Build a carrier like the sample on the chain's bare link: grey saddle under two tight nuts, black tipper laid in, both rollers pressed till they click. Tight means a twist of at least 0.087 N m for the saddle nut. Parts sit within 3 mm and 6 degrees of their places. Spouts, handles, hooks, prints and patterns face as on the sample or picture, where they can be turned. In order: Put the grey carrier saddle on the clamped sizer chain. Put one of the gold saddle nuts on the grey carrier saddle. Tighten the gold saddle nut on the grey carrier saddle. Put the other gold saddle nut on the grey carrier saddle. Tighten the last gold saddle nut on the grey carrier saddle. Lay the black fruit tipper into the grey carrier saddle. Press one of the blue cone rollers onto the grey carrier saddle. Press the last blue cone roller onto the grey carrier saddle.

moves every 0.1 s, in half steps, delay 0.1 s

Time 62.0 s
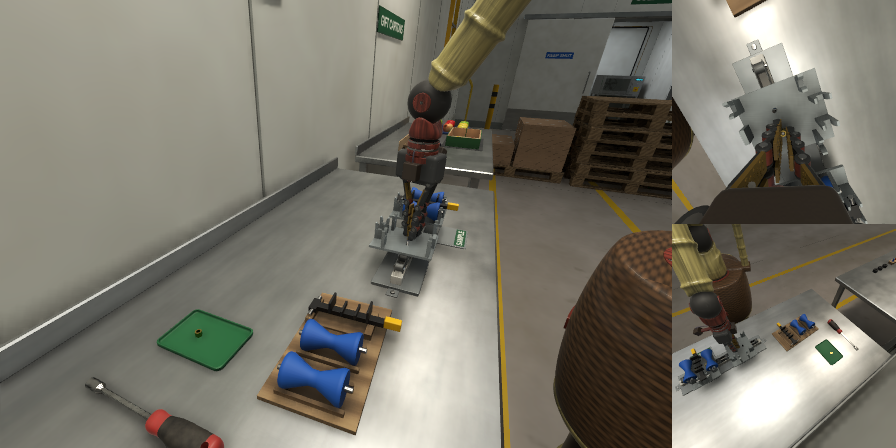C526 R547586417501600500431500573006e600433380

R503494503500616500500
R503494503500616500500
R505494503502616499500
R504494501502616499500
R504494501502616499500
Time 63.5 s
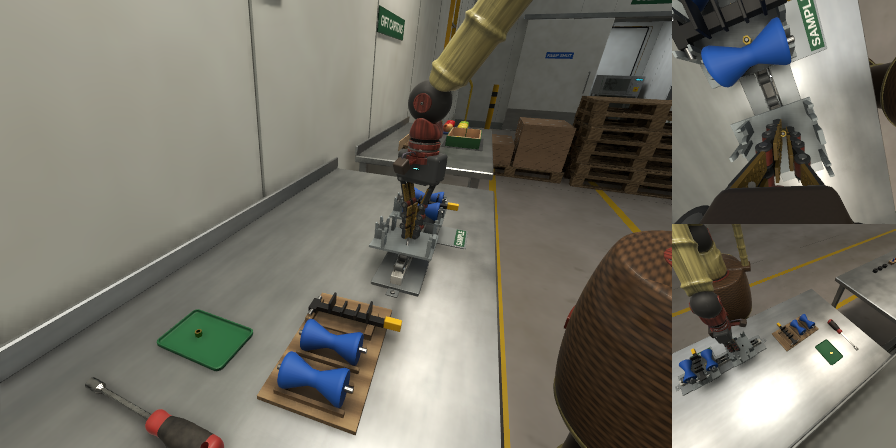C526 R547586416501600500570499428006e601433380

R501494502502616499500
R501494502502614499500
R501494502502604499500
R501494502502590499512
R502494501502556499500
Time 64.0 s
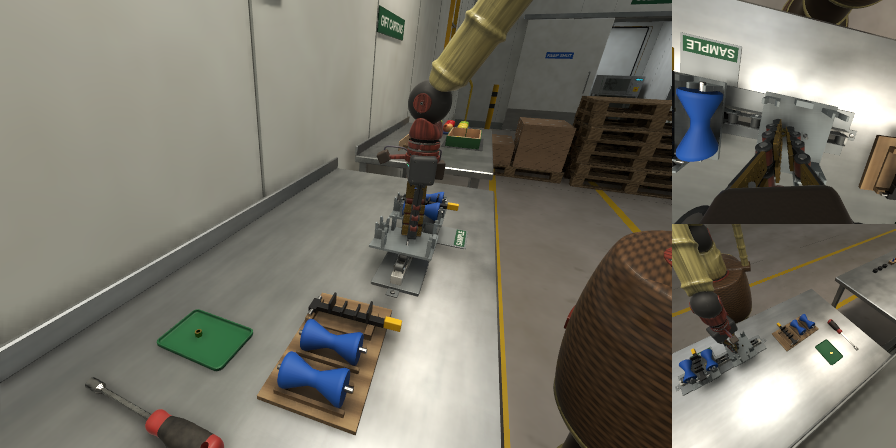C526 R547586416501600500478500402006e601434380

hold
hold
hold
R502496501
hold
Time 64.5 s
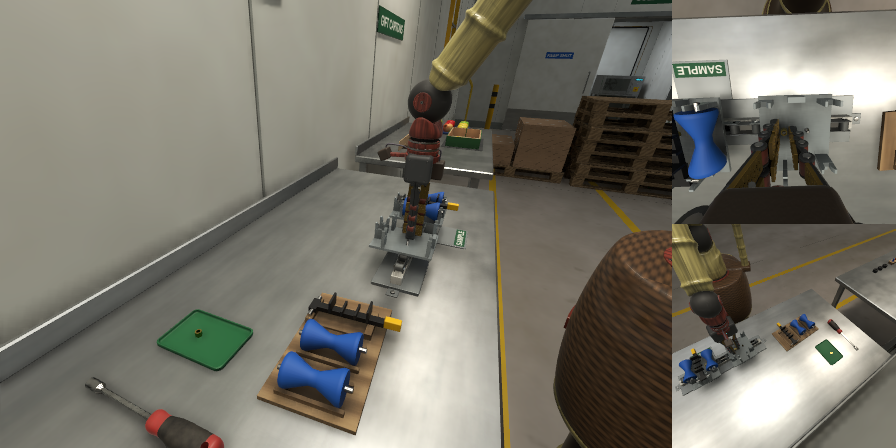C526 R547586416501600500463500407018e601433380

hold
R504496499500496500500
R504496499500466500500
R504496499500430500500
R504496499498404501500
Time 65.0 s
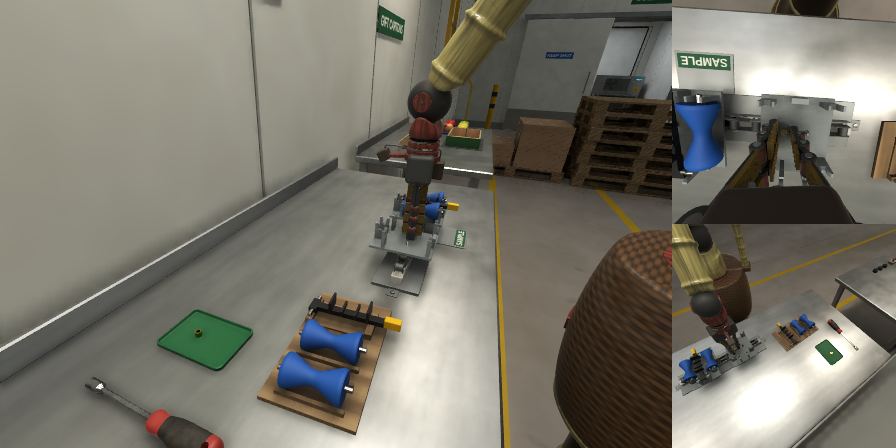C526 R547586416501600500479501402018e601433380

R504496501498392501500
R504498501500386500500
R504498501500386500500
R504496499498386501500
R504496501498386501500
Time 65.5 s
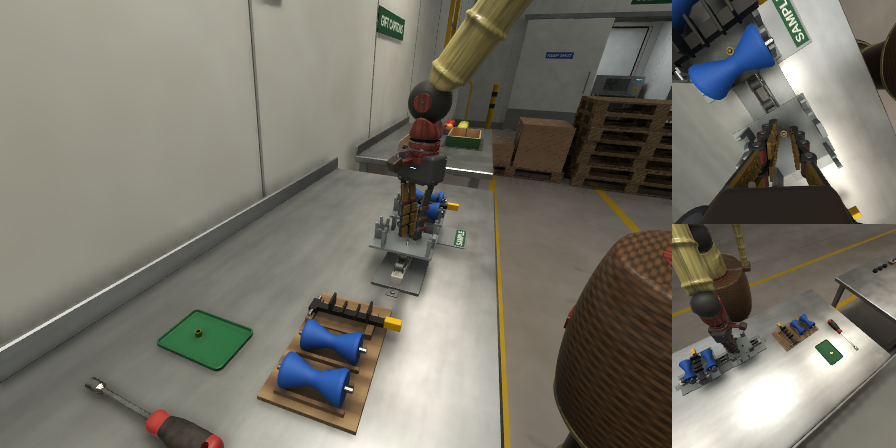C526 R547586416501600500570500429018e601433379

R502496501500386500500
R502496501500386500500
R502496501500384500500
R502498501498386501500
R502498501498386501500
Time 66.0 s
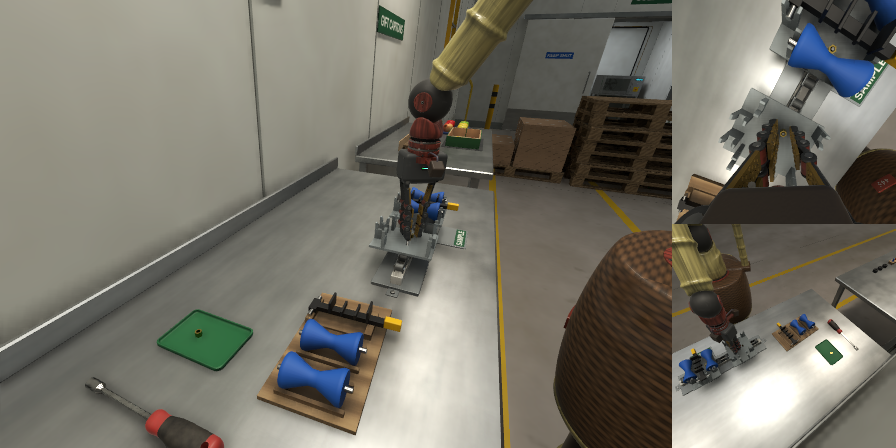C526 R547586417501600501597499525018e601433380

R502496501500386500500
R502496501500386500500
R502496499500386500500
R502496499500386500500
R500496500500386500500
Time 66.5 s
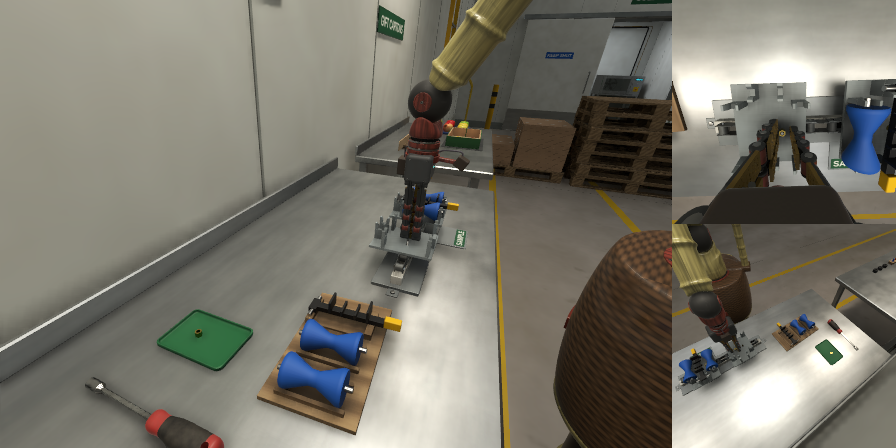C526 R547586417501600500528499596018e601434380

R502496499498386501500
R502498499498384501500
R502498499500384500500
R502496499500386500500
R501496498500386500500
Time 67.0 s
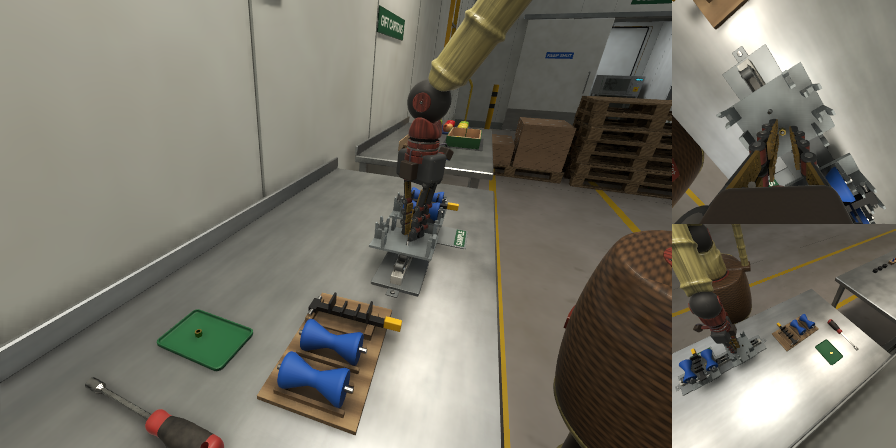C526 R547586417501600500430501572018e601434380

R502496499501388502500
R502496499500396500500
R502496499500412500500
R502498499498446501500
R504498499
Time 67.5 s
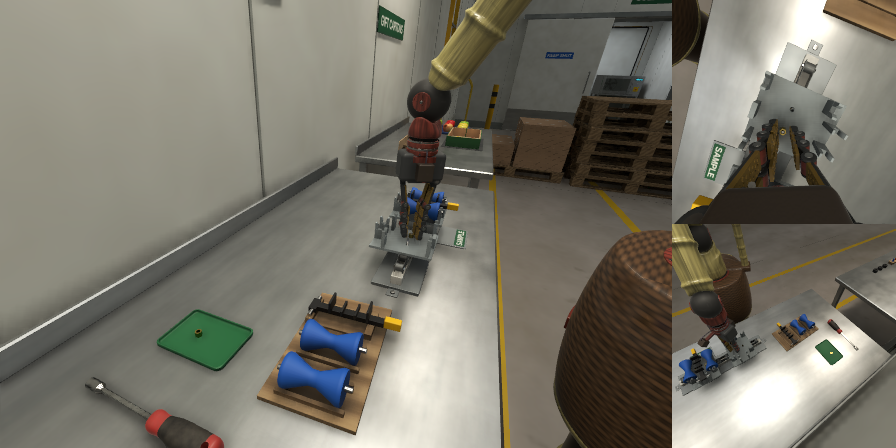C526 R547586417501600501401501490018e601434379

hold
R502496499500500500482
R502496499
hold
hold
hold
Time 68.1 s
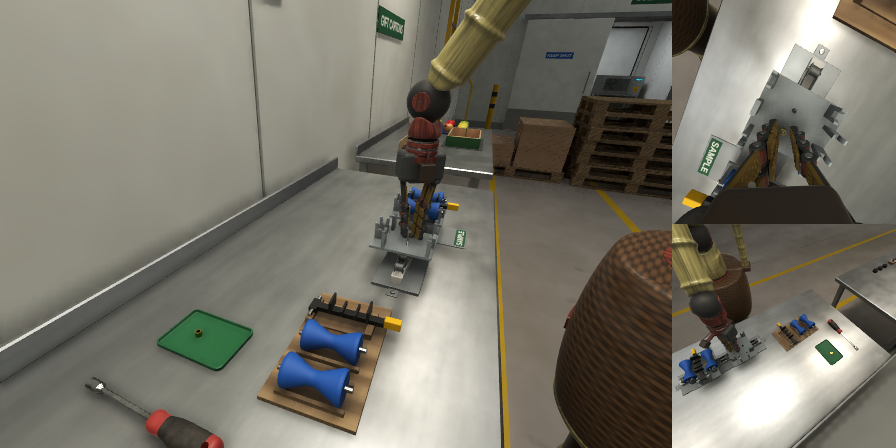C526 R547586417501600500401501486017e601434380

hold
hold
hold
hold
hold
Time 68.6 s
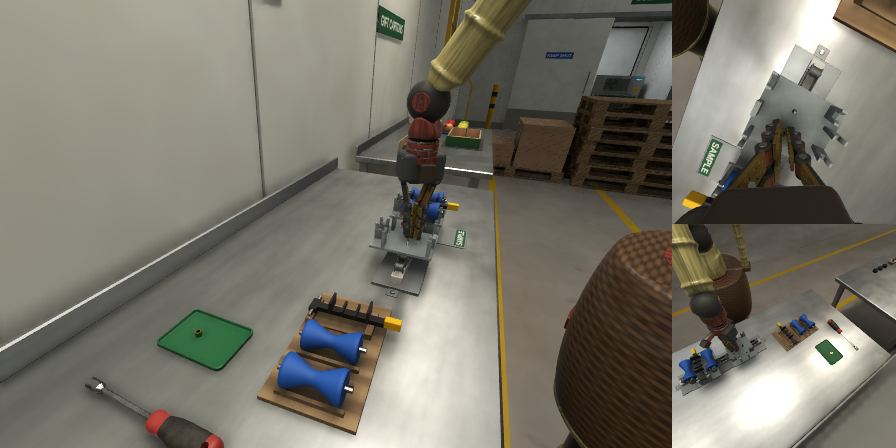C526 R547586416501600500401501486007e601434380

hold
hold
R502494501502518501500
R503494503502542501500
R503494503502574499500
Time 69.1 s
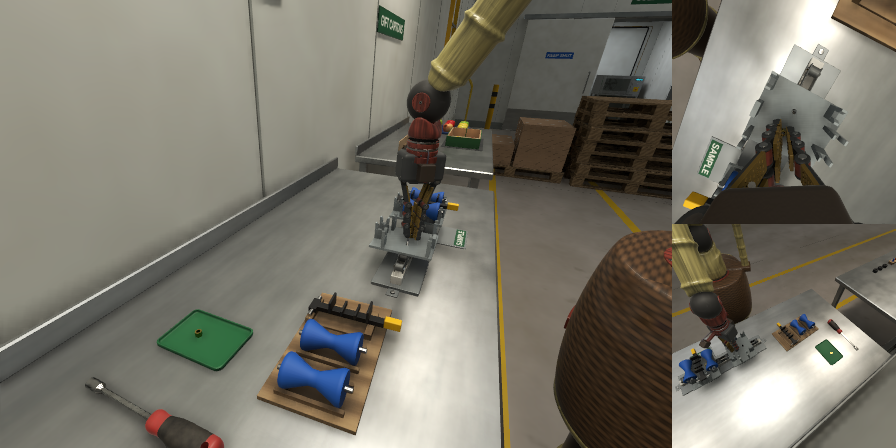C526 R547586416501600500400501491006e601434380

R503494503500598500500
R503494503502612499500
R503494503502616499500
R503494503502616499500
R503494503502616499500
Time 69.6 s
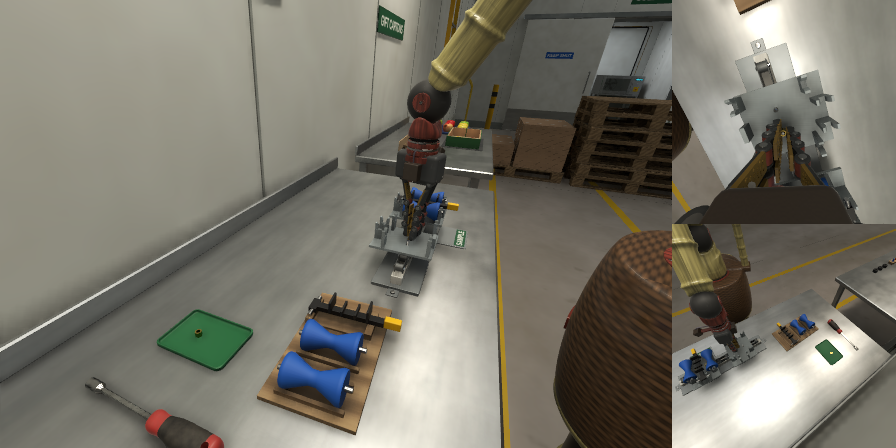C526 R547586417501600500428501569006e601434380

R503494503502614499500
R505494503502614501500
R505494503502616501500
R504494501500616500500
R502494501500616500500
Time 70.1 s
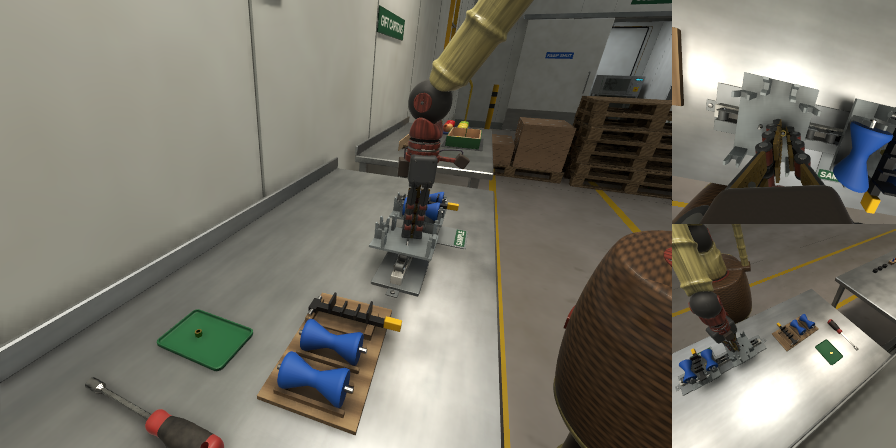C526 R547586417501600500523500597006e601434380

R502494501500616500500
R502494501502616499500
R502494501502616499500
R502494501502614501500
R502494501502614501500
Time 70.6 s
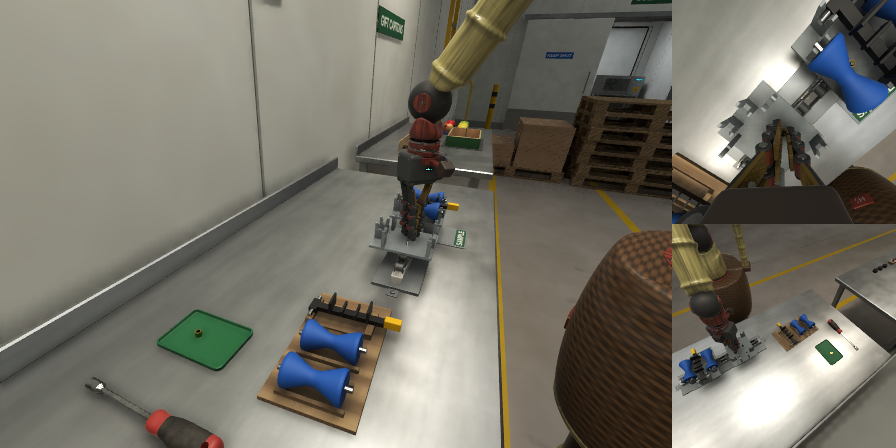C526 R547586417501600500596499529006e601434380

R502494501501616502500
R502494501501612502500
R502494501502588499500
R502496501502560499500
R502496501500534500500
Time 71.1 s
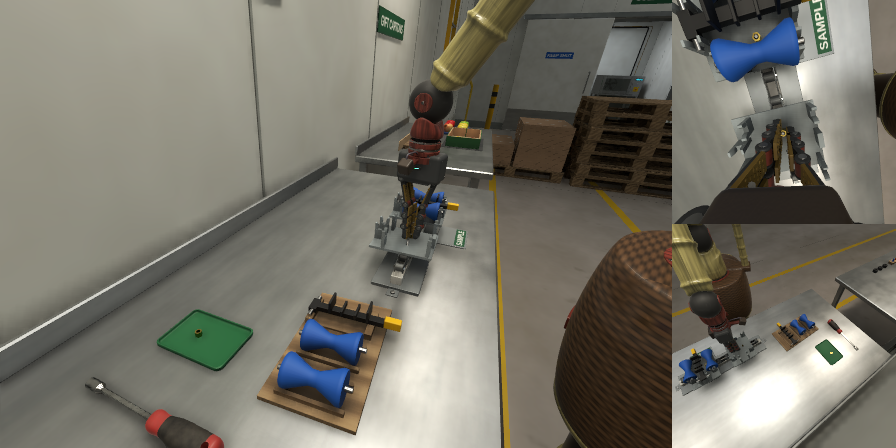C526 R547586416501600500579499439006e601434379

hold
hold
R503496503502502501513
hold
hold
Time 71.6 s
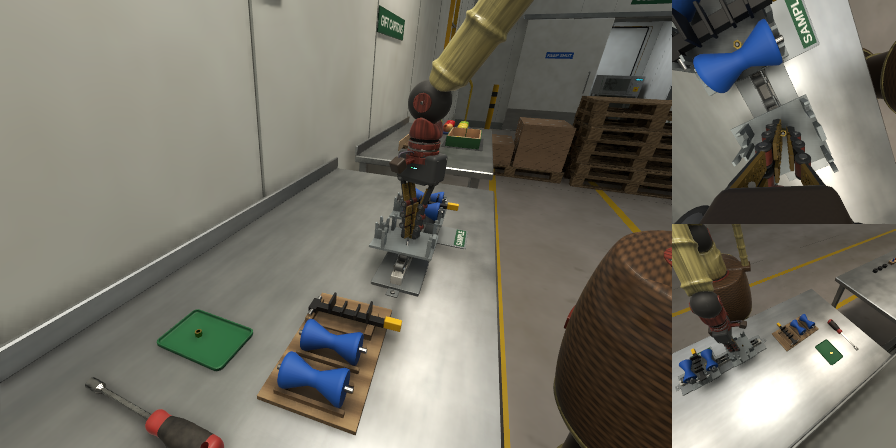C526 R547586416501600500570499429007e601434379

hold
R504496501500502500500
hold
hold
hold
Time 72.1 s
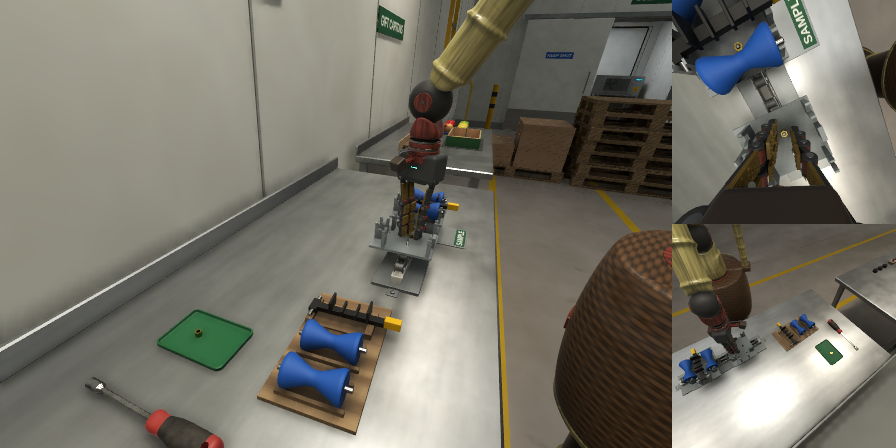C526 R547586417501600500569500428020e602434379

hold
hold
R502484501
R502468499
R497450497501494502500
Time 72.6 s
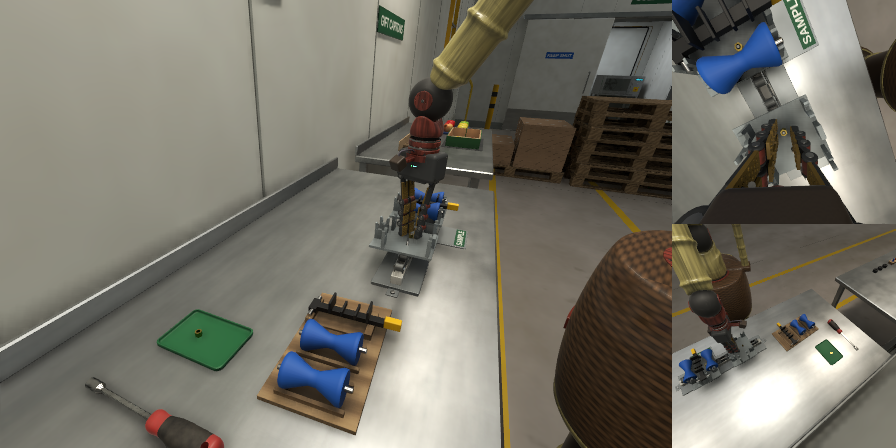C526 R547584417501600500569500428020e602433379

R489442489502486506500
R471446479505474509500
R456460469508460514500
R439474459513444517500
R426484452516434520500
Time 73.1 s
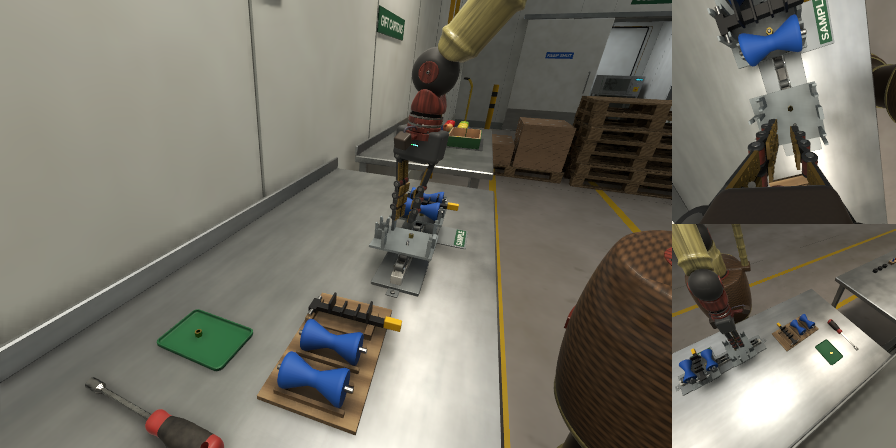C526 R539573411492600504584509446020e608427372

R417490446520426521500
R414492443522422521500
R411496442525420516500
R409502440526420511500
R408510438525422508500
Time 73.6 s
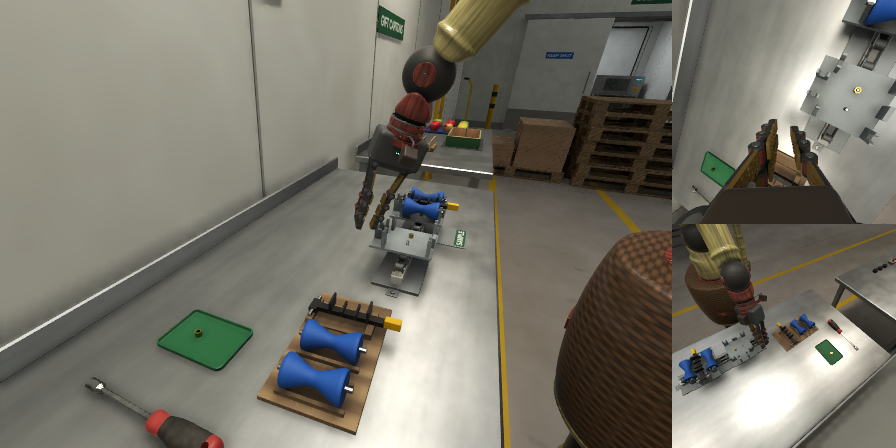C526 R516571396471595511595527515020e605427364

R408516438524422506500
R410520438526422503500
R413522439525422499500
R413524439524422497500
R411524440525424493500
